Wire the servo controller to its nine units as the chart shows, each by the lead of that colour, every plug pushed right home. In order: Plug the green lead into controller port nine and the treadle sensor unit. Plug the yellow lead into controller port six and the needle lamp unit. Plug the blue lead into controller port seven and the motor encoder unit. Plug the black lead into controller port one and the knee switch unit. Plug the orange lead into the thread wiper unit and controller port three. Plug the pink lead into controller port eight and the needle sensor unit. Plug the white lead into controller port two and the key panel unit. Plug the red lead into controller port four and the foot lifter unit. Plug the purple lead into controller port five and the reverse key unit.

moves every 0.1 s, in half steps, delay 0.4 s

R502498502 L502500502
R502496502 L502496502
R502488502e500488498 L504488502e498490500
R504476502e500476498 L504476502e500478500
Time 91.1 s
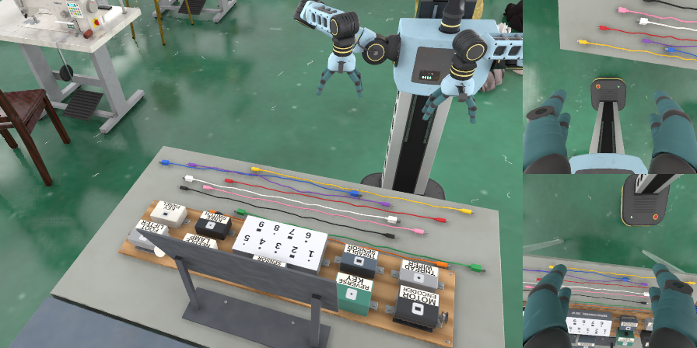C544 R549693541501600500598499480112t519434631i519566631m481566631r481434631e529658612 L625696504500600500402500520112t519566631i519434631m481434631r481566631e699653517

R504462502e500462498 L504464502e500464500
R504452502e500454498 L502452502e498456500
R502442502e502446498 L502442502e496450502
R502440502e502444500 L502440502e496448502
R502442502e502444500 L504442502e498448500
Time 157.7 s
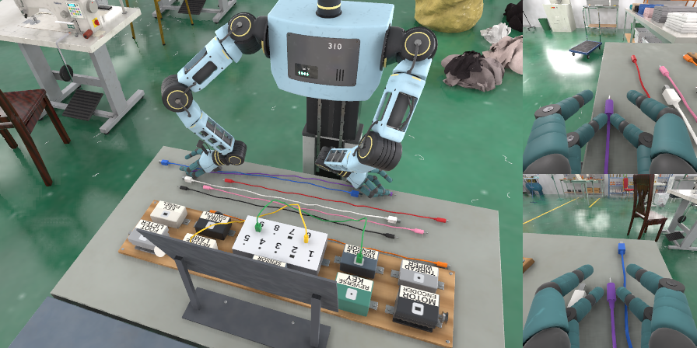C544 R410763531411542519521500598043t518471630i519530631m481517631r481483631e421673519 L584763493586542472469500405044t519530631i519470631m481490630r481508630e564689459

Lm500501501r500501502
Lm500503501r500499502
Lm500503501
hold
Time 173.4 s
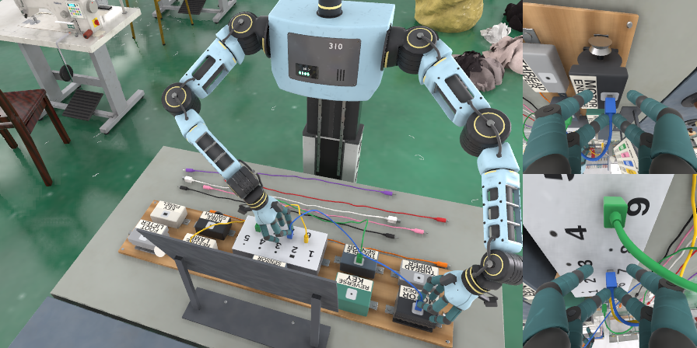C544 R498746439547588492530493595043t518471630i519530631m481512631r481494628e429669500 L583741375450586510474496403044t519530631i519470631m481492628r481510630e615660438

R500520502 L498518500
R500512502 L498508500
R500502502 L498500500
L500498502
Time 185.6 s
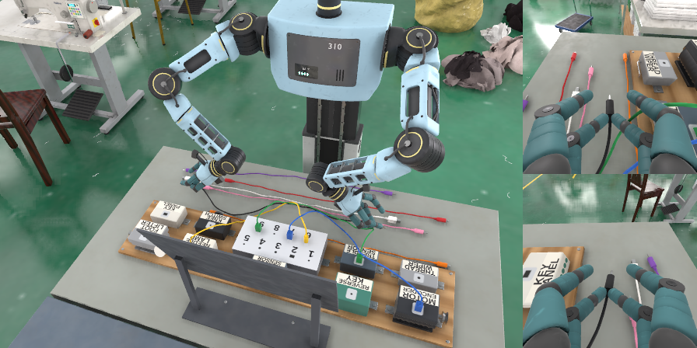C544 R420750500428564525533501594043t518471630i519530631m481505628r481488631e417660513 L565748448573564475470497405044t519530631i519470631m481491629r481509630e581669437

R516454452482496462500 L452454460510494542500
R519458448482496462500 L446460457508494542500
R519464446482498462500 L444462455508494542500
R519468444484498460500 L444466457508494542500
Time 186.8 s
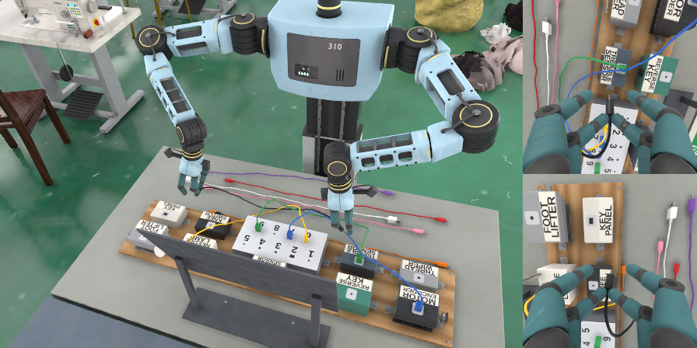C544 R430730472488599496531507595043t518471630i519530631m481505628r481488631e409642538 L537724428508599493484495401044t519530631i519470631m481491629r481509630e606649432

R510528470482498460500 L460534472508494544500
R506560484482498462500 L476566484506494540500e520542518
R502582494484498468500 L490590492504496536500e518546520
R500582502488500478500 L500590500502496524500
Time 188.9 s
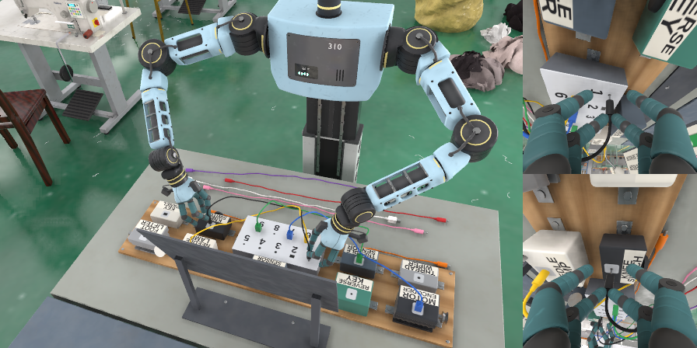C544 R435748458540588473533514593043t518471630i519530631m481505628r481488631e410651532 L519744417456590502493499400044t519530631i519470631m481491629r481509630e610663438

R502502500
L502502502
R502504502 L502504502
R502512502e502504486 L502512502
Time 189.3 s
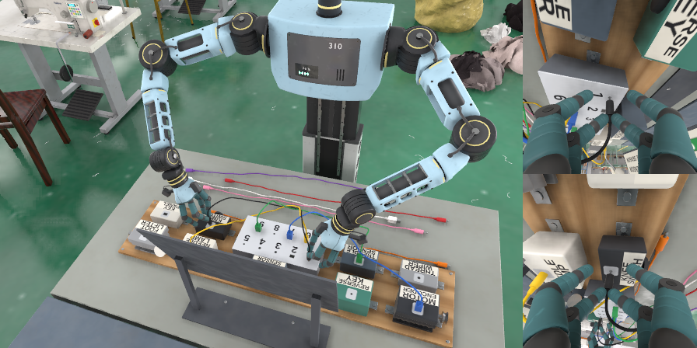C544 R435748458540588473533514593043t518471630i519530631m481505627r481488631e410651532 L519744417456590502493499400044t519530631i519470631m481491629r481509630e610664438

R502522500e502504480 L502522502
R500530500e504512480 L502532502
R500534502e504514482 L502534502
R500532502e504514486 L502530502
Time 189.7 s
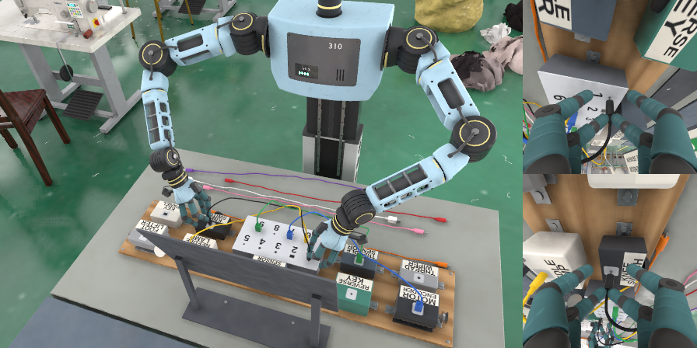C544 R435748458540588473533514593043t518471630i519530631m481504627r481488631e410651532 L519744417456590502493499400044t519530631i519470631m481491629r481509630e610664438

L500522500
hold
R498522498 L500518500
R498512498 L500508500
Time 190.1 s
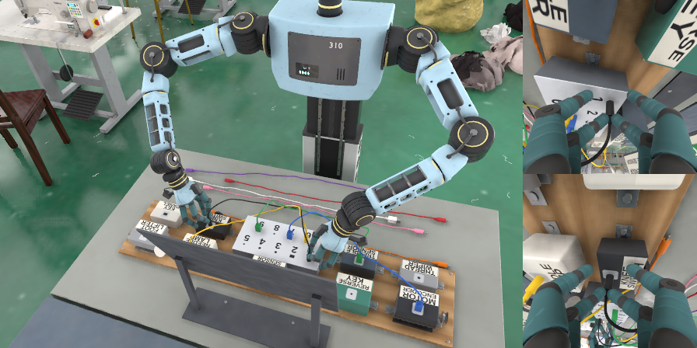C544 R435751458540588473533514593042t518471630i519528630m481504627r481487631e410652529 L519747418455589502493498400044t519530631i519470631m481492629r481509629e609666438

R498502498 L500498500
L500498500
hold
R500502502i500500501
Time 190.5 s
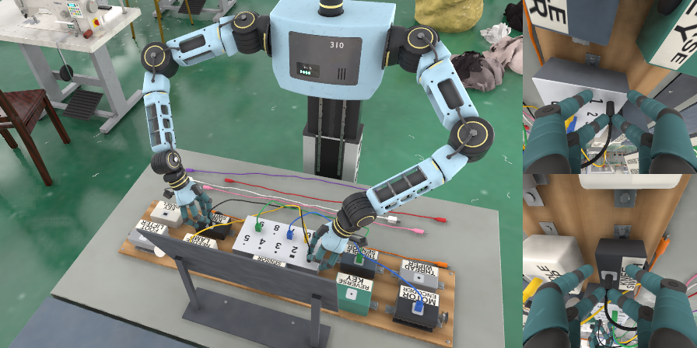C544 R435751458540588474533513593041t518471630i519528629m481504627r481487631e410652529 L519748418454589502493498400044t519530631i519470631m481492628r481510629e609666438

Rm500486492 L502500502
hold
Lm500494500r500504500
Ri500499501 Lm500492499r500507500
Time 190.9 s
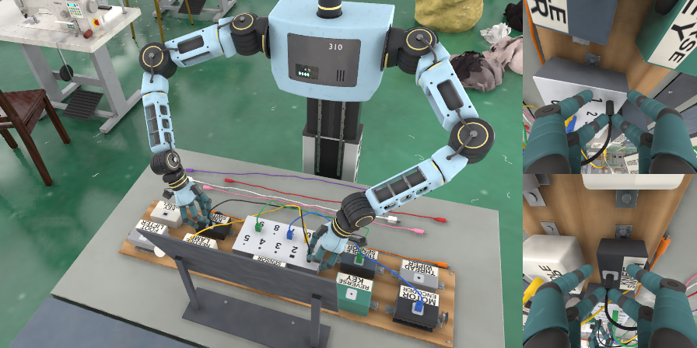C544 R435751458540588474533512594043t518471630i519530630m481504627r481487631e410651530 L519747417456590502493499400044t519530631i519470631m481491629r481510629e609665438

Lm500493498r500508499
Lm500495499r500507499
Lm500500501r500500501
Lm500503502r500497502
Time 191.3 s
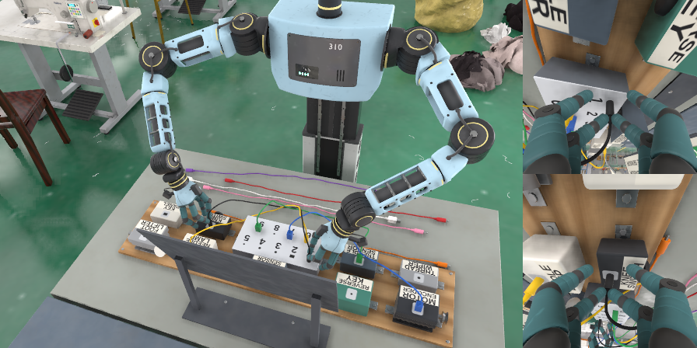C544 R435751458540588474533513593043t518471630i519529630m481504627r481487631e410651530 L520747417456590502493499400044t519530631i519470631m481489629r481511629e610665438

Lm500505502r500495502
Lm500503502
hold
hold
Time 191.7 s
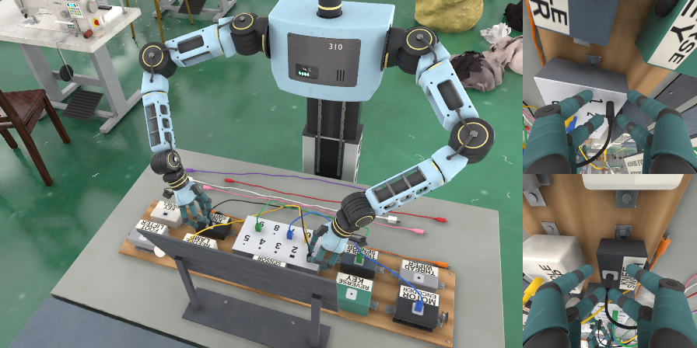C544 R435751458539588474533513593042t518471630i519529631m481504627r481487631e410651530 L520747417456590502493499400044t519530631i519470631m481484628r481517629e609665438

Lm500500501r500498500
hold
Lr500497500
L498500502
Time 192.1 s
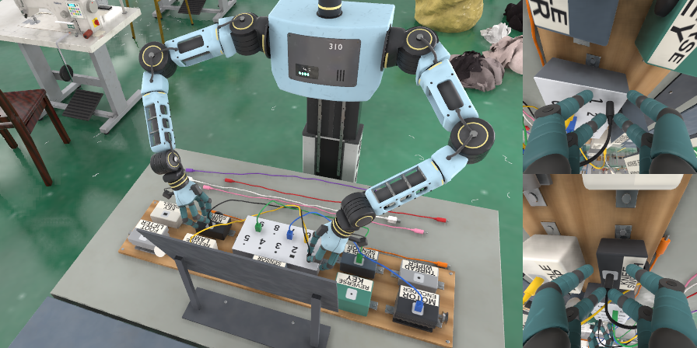C544 R435751458539588474533513593042t518471630i519529631m481504627r481487631e410651530 L520747417456590502493499400044t519530631i519470631m481488631r481513631e609665438

Lr500497499
hold
hold
Rm500510502r500499500 L498500502m500501499r500498498
Rm500513503r500499500 Lm500502499
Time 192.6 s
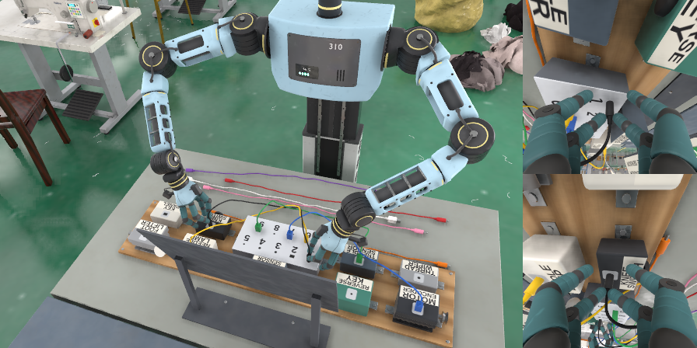C544 R435751458539588474533513593042t518471630i519529631m481504627r481487631e410651530 L519747417456590502493499400044t519530631i519470631m481487631r481512632e609665438

Rm500513503r500501500 Lr500499498
Rm500511502r500501500
Rm500502500
Rm500497500r500502500
Rm500495499r500502499 Lm500500501r500501503
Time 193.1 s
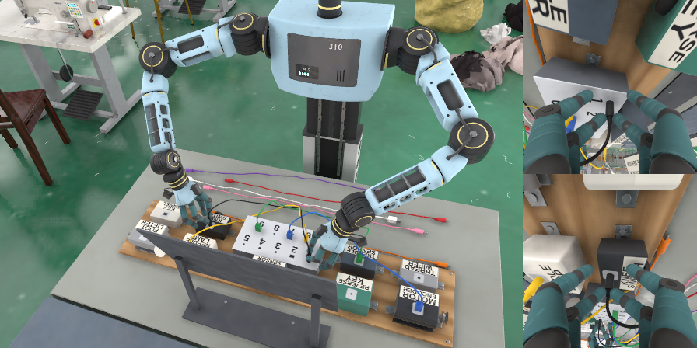C544 R435751458539588474533513593043t518471630i519529631m481512629r481487631e410651530 L519747417456590502493499400044t519530631i519470631m481488631r481512630e609665438

Rr500503499 Lm500499501r500499502
Lr500497502
Rr500503499 Lr500498501
hold
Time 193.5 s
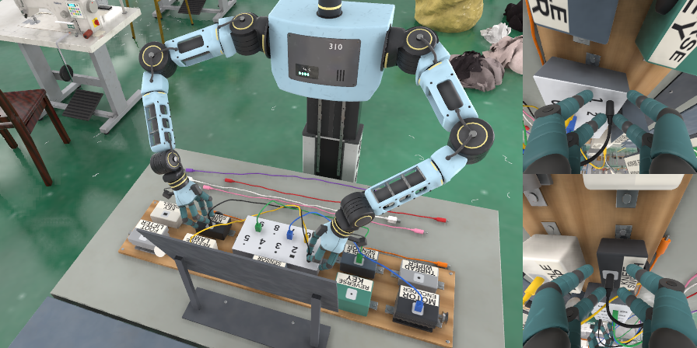C544 R435751458540588474533513593043t518471630i519529631m481516630r481487631e410651530 L519747418456590502493499400044t519530631i519470631m481488631r481512630e609665438

Lm500501499
Rr500502498 L500502502r500500498
R500502502498498500500 L502498502m500502498r500501498
R494482506r500501499 L508478502500500498500m500502498r500504498
R486460512498498502500 L518452500500500496500m500502499r500502498
R482434518502498512500r500500501 L530422500496502486500m500500501r500500499
R482422520506498524500m500500501r500499501 L540406502494506476500m500499501r500499500
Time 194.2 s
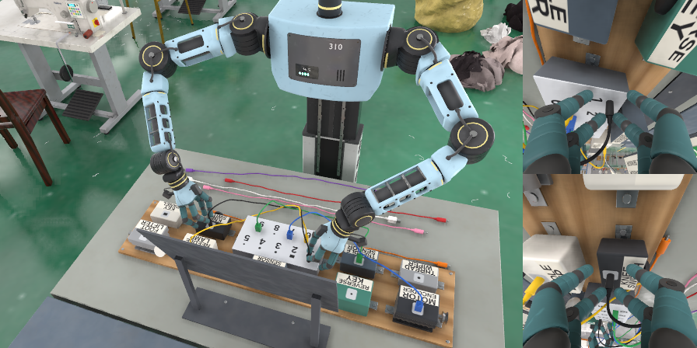C544 R435751458540588474533513594043t518471630i519529631m481514629r481488630e410651530 L519747417456590502493499400044t519530631i519470631m481487631r481513631e609665438

R490428520508496536500i500501499r500498501 L550414505490508466500m500499501r500498501e508440484
R496442518510496540500 L558436507490508458500
R506456518512496542500m500500501 L570462509488508456500r500499501
R514466520512496544500 L578480513490510454500
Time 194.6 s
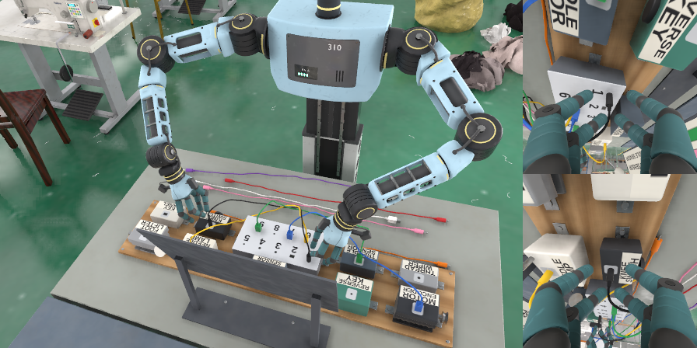C544 R432742460534591475531514594042t518471630i519528631m481514629r481488631e409646537 L523736417462593501492498400044t519530631i519470631m481488630r481514630e614659437

R526476524512496544500 L584490517488510456500
R532482528510496544500 L588496519488510454500
R538490532510498544500 L588498519488508454500
R538496532510498544500 L588500519488508454500
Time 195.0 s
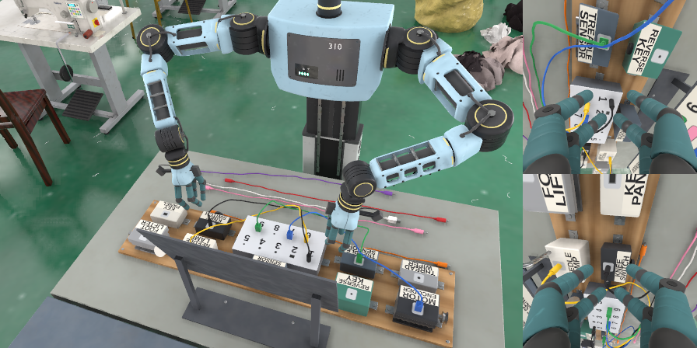C544 R431733464512598481525515596043t518471630i519529630m481514631r481487631e409643540 L535728418486599496486494401044t519530631i519470631m481488631r481513631e615651436

R540504530512496544500 L586500519488508454500
R538510528512496544500e509514416 L586502519488508454500
R536516526512496544500 L584506519488508454500
R534522524510496544500 L582512519488508456500
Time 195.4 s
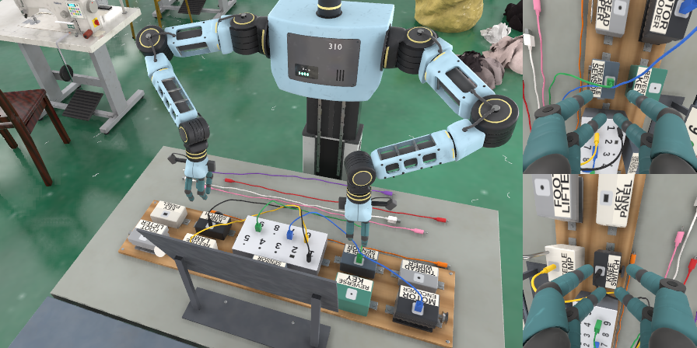C544 R436731469486598487519515597043t518471630i519529630m481514631r481487631e409643536 L551727421512599489478491403044t519530631i519470631m481488631r481513631e617649436

R534528524510496542500 L580522519488508456500
R534532522510496542500 L578530521488510454500
R532534522512496544500 L576538521488510454500
R532536522512496544500 L574540521488508454500e466526492
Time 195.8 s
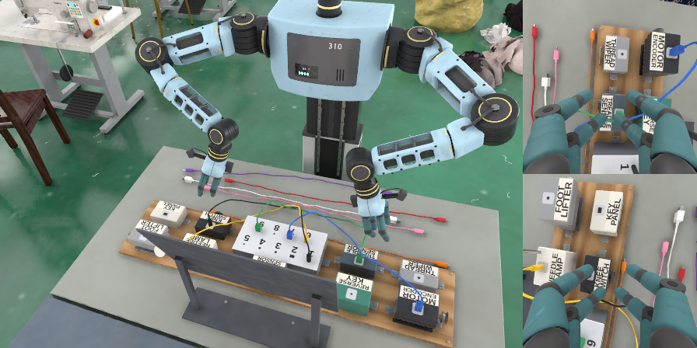C544 R442733474461592493513513598043t518471630i519529630m481514631r481487631e411647521 L566728424536591480471491405044t519530631i519470631m481488631r481513631e617648436

R530538520512496544500 L572542519488508456500
R530540520510496542500 L572544519488508456500
R528540518510496542500e587566439 L570546519488510456500
R528544518510496542500e593560445 L568552521488508456500
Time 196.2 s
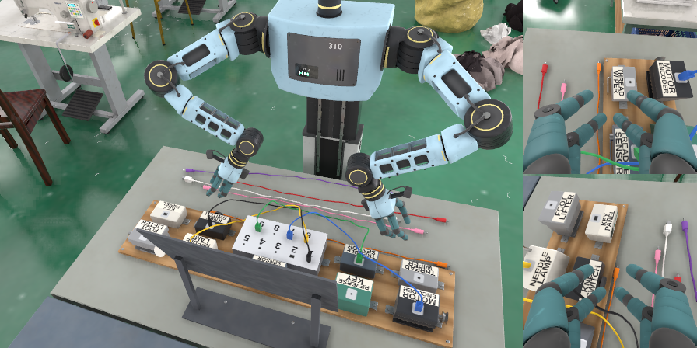C544 R447739478438579497508510599043t518471630i519529630m481514631r481487631e420656504 L579734427557577472464493407044t519530631i519470631m481488631r481513631e614652435

R526550514510496542500e603560451 L562568521488508460500
R524556514510496540500e602564469 L556584517490508464500
R520556510506496530500 L540580512494506476500
R514550508504498516500 L522564508496504488500
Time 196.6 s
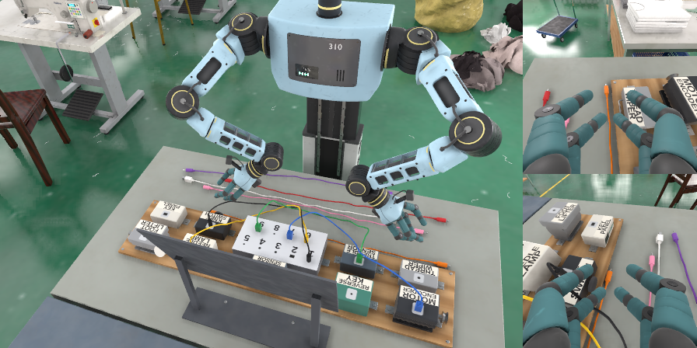C544 R451746481420560500504505600043t518471630i519529630m481514631r481487631e434668492 L592742430573557464458497409044t519530631i519470631m481488631r481513631e607660435

R506534506 L508536506
R500516504500500500500
hold
hold
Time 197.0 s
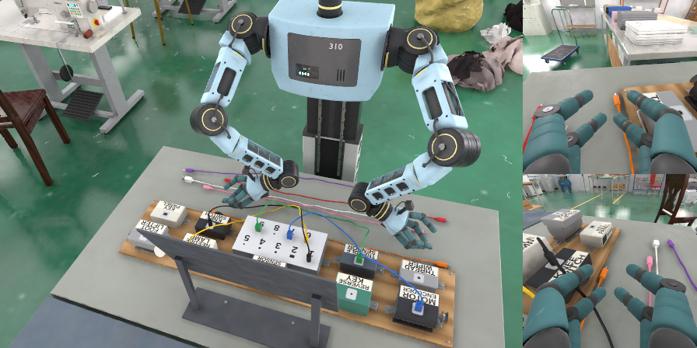C544 R455756482409542501502501600043t518471630i519529630m481514631r481487631e450679489 L600755431581542459454501411044t519530631i519470631m481488631r481513631e600671439

L500500502
hold
hold
hold
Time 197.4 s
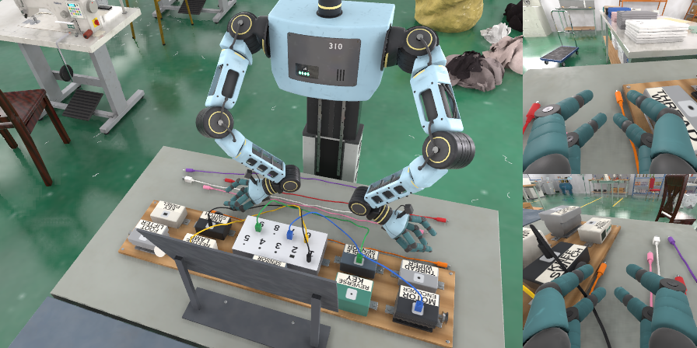C544 R455758483409542501502501600043t518471630i519529630m481514631r481487631e451680489 L600757432581542458454500411044t519530631i519470631m481488631r481513631e599673440

R498500502
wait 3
R500500502 Lm500504500r500495500
hold
Lr500496500
hold
hold
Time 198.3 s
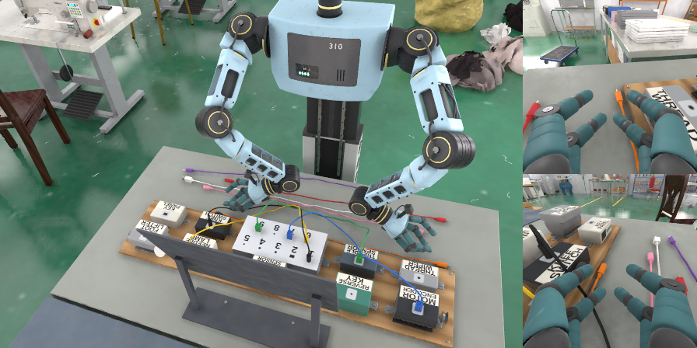C544 R455758483409542501502501600043t518471630i519529630m481514631r481487631e451680489 L601757432581542458454500411044t519530631i519470631m481488631r481512631e599673440

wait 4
Rt500515501i500492502m500494500r500505500
Ri500493502
Rt500516500i500492502
Rt500510499i500490500
Ri500489499
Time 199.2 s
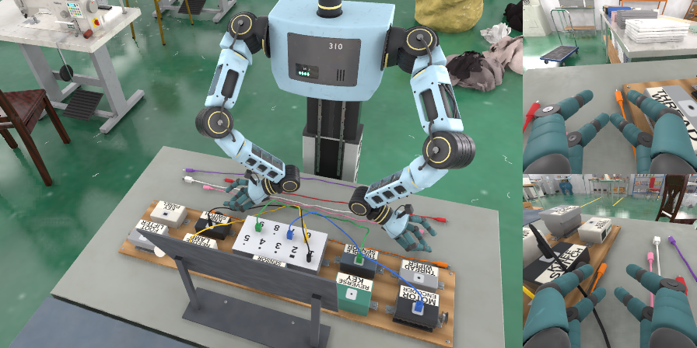C544 R455758483409542501501501600042t518471631i519529630m481514631r481487631e451680489 L601757432581542458454500411044t519530631i519470631m481492631r481508631e599673440

Rt500502500i500489499
hold
hold
hold
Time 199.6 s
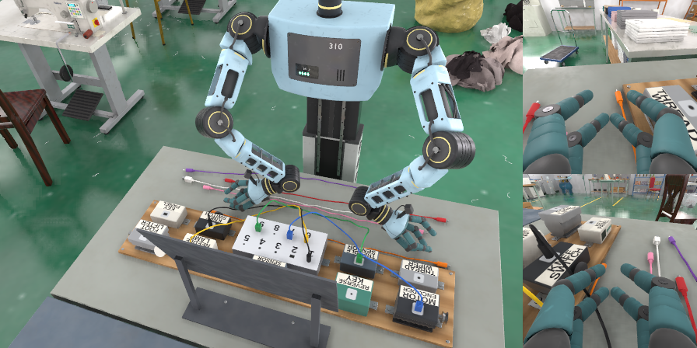C544 R455758483409542501502501600014t518489631i519519632m481508631r481491631e451680489 L601757432581542458454500411044t519530631i519470631m481492631r481508631e599673440

R480498496500488504500 L518500478498514496500
R460498490500476506500 L536500456494528492500
R446498483500466510500 L553502441492540488500
R444498483500464510500 L553502441492540490500
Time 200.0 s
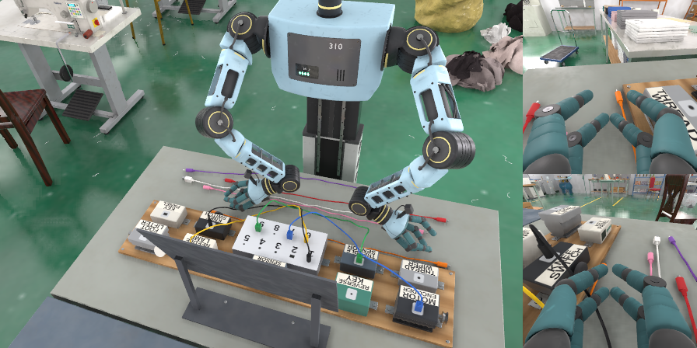C544 R455758483409542501502501600004t518490631i519510631m481508631r481492631e451680489 L601757432581542458454500411044t519530631i519470631m481492631r481508631e599673440

R444498481500464510500 L542508454494530492500
R446500483500466508500 L526514470
R456508488500476506500e482496508 L512516486
R468516494 L504514496
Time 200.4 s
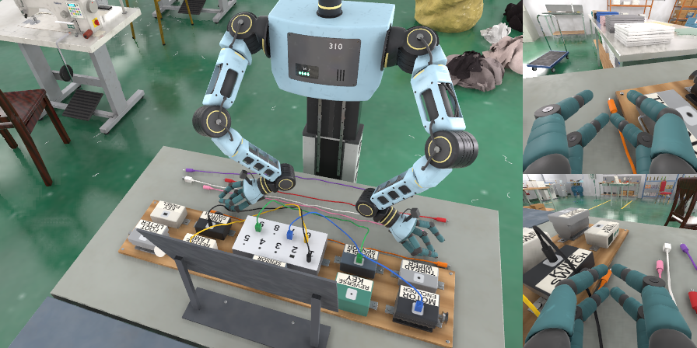C544 R448758480409539488487501599004t518490631i519510631m481508631r481492631e448677489 L607757424575537445440500420044t519530631i519470631m481492631r481508631e601671439

R480518496 L500510500r500501500
R490516494 L500510500r500502500
R496510494
Lr500504501
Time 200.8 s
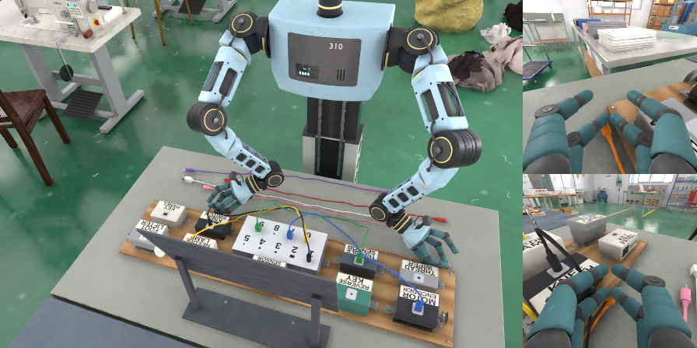C544 R440758477411535471469500595003t518490631i519510631m481508631r481493630e446676490 L611759418570534437433500426044t519530631i519470631m481492631r481507631e602671439

Rr500494502
Rr500492503 Lr500506502
Rr500489504 Lr500506502
Rr500488504 Lr500507502
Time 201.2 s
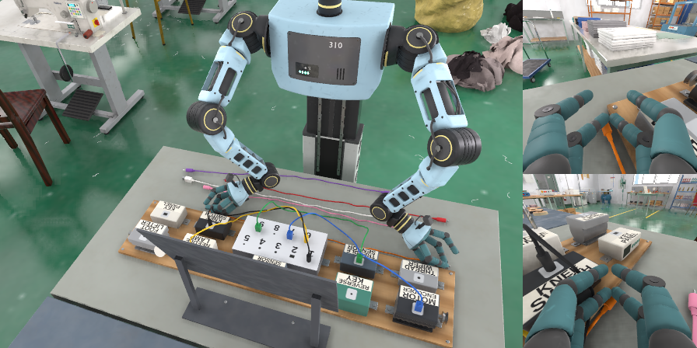C544 R438760477411534470468500595003t518490631i519510631m481509631r481495630e446677490 L611759419569535436433498426044t519530631i519470631m481492631r481507630e602671439

Rr500487504
R500502494r500487503
Rr500487503 Lr500505501
Rr500487502 Lr500504501
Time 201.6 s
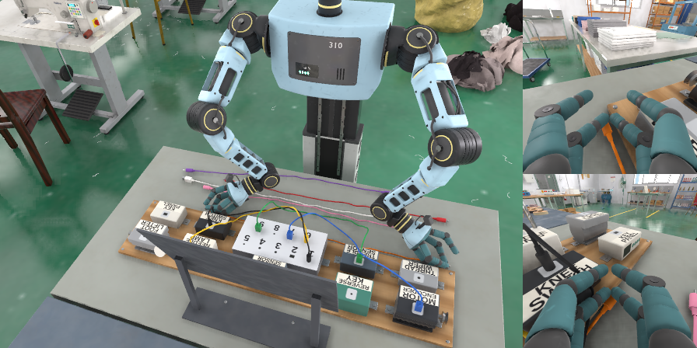C544 R438760477411534470468500595003t518490631i519510631m481509631r481493631e446677490 L611759419569535436433498426044t519530631i519470631m481492631r481508631e602671439

Lr500502500
Rr500488502 Lr500501500
Rr500489502
Rr500489503 L498508498r500501500
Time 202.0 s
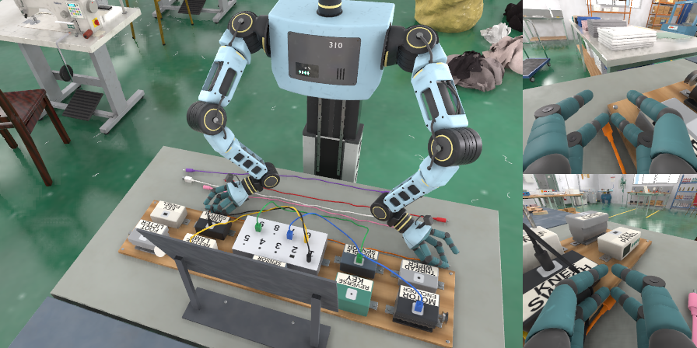C544 R438760477411534470468499595003t518490631i519510631m481508631r481492631e446677490 L611759419569535436433498426044t519530631i519470631m481492631r481509632e602671439

R502502498m500501501r500490503 L500506502
R504502504m500502501r500490504 L502506510r500502500
R508502514 L506504518r500503501
R512504524m500501500r500503500 L510504526r500504501
R514504534m500502500 L512500534r500503501
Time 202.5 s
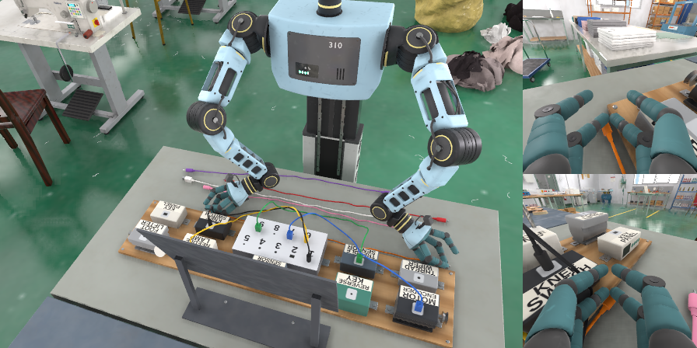C544 R438761478411534470468499595003t518490631i519510631m481508631r481491631e446677490 L611759419569535436433498426044t519530631i519470631m481492631r481507631e602671439

R516504540r500505498 L512498540r500500501
R512502540r500504498 L512498540r500498500
R510498534m500499500r500504497e496512514 L510496534
R508488524r500504497 L508488522r500498499
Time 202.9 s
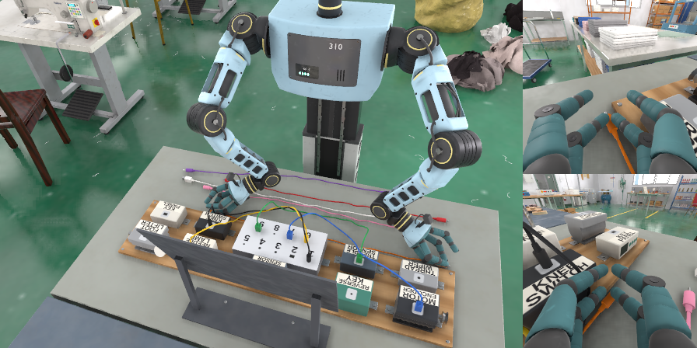C544 R439761480411534471469499595003t518490631i519510631m481509631r481490632e446679491 L613760422569534437433500426044t519530631i519470631m481492631r481510631e603673440

R508480512500502500500 L498478512500498500500
R520480498500512498500r500500499 L472480510504488504500
R536486488500524494500r500498501 L444488515506478508500
R548492482500532492500r500498502 L424492519508470510500
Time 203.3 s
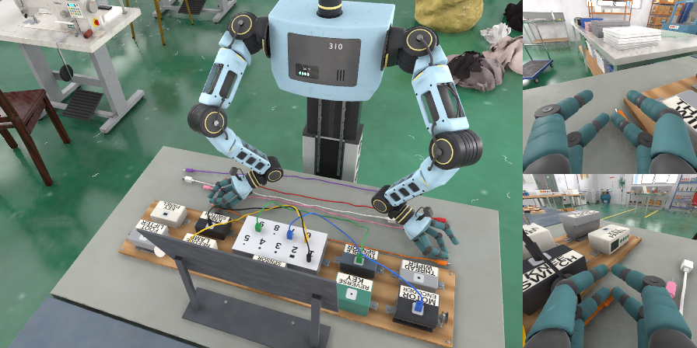C544 R441761486411534471469500595003t518490631i519510631m481509631r481493630e446680493 L614760428569534437433500426044t519530631i519470631m481492631r481509632e604674441

R552494483502534492500 L420494521508468510500
R554496485502534490500r500499501 L444496515506476508500
R552496485500532490500 L472498510
R536496490500522494500
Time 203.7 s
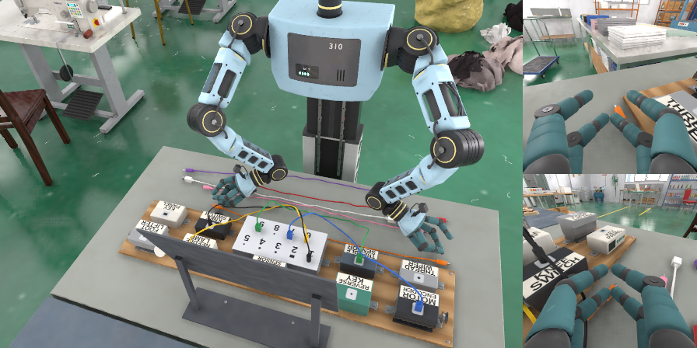C544 R446757485409537481480500598003t518490631i519510631m481509631r481493630e446680492 L607757430574539445441500419044t519530631i519470631m481492631r481508631e603672440

hold
hold
hold
hold
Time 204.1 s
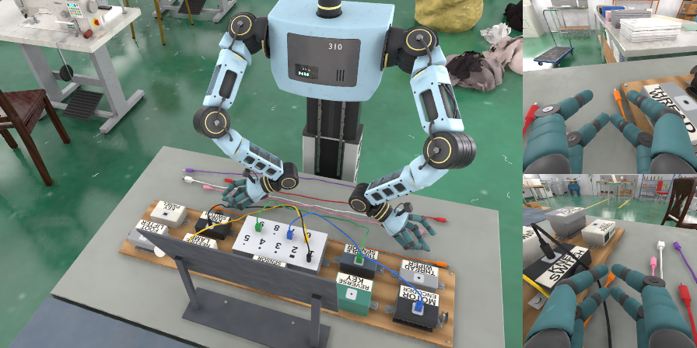C544 R455757482409542499499500600003t518490631i519510631m481508631r481492631e450681491 L600757432578543455450500414044t519530631i519470631m481492631r481508631e600673440

hold
Rt500490500i500509500m500506500r500494500
Rt500483500i500508499
Rt500482500i500509499m500505500 L500500502
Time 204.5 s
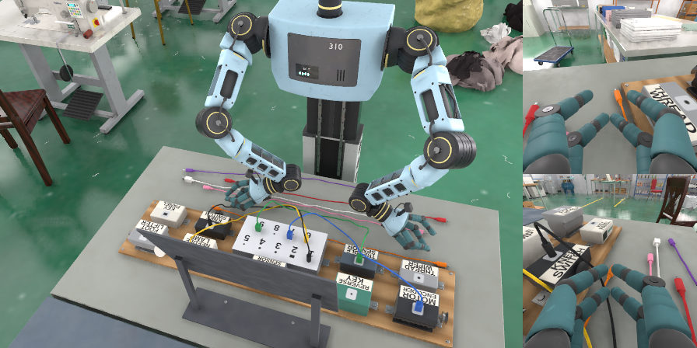C544 R455757482409542500500500600003t518490631i519510631m481508631r481492631e450681491 L600757432578543454450500414044t519530631i519470631m481492631r481508631e600673440

Ri500510500
Ri500512500
Ri500510500
hold
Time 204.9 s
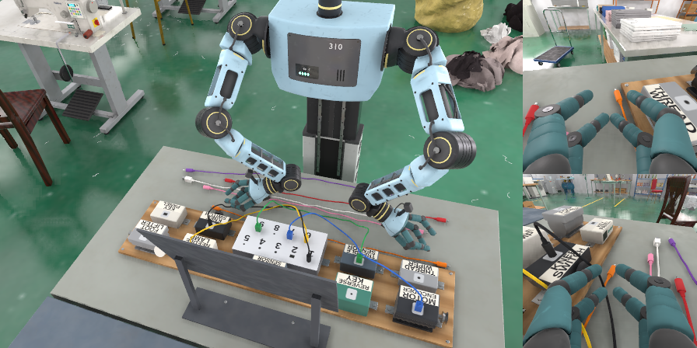C544 R455757482409542500500500600025t518476631i519517631m481513631r481487631e450681491 L600757432578543454450500414044t519530631i519470631m481492631r481508631e600673440

hold
hold
L520500478496512496500
L538502454492524492500
